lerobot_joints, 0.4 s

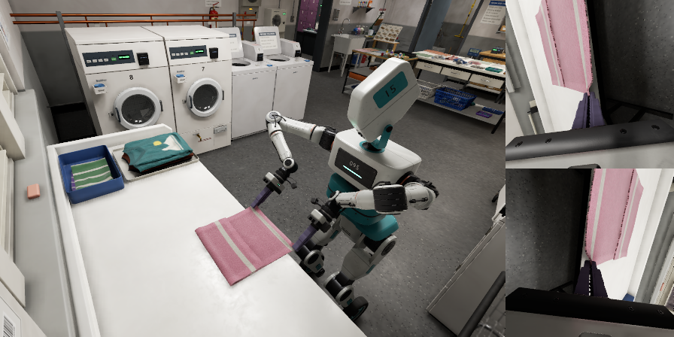R joints 99 62 -122 139 -159 66 5, 485 -222 866, 77 5 -64, 64 4 77, 3. L joints 114 8 -129 130 -136 81 49, 461 68 867, 77 5 -64, -64 -5 -77, 3. Torso joints 295. Base. Camera 1017 553 1731, -45 -69 -57, -86 51 6
{"right_j1.pos": 99.0, "right_j2.pos": 62.0, "right_j3.pos": -121.9, "right_j4.pos": 138.5, "right_j5.pos": -159.4, "right_j6.pos": 66.1, "right_j7.pos": 5.2, "right_grip.pos": 3, "left_j1.pos": 114.0, "left_j2.pos": 7.6, "left_j3.pos": -129.0, "left_j4.pos": 129.8, "left_j5.pos": -135.7, "left_j6.pos": 81.0, "left_j7.pos": 48.9, "left_grip.pos": 2, "t1.pos": 294.8, "forward.pos": 0.0, "left.pos": 0.0, "turn_left.pos": 0.0}

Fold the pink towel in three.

{"right_j1.pos": 102.7, "right_j2.pos": 62.7, "right_j3.pos": -120.8, "right_j4.pos": 139.6, "right_j5.pos": -150.6, "right_j6.pos": 66.5, "right_j7.pos": 1.3, "right_grip.pos": 2, "left_j1.pos": 116.1, "left_j2.pos": 9.2, "left_j3.pos": -126.2, "left_j4.pos": 131.0, "left_j5.pos": -130.3, "left_j6.pos": 79.2, "left_j7.pos": 45.7, "left_grip.pos": 3, "t1.pos": 294.8, "forward.pos": 0.2, "left.pos": 0.0, "turn_left.pos": 0.0}
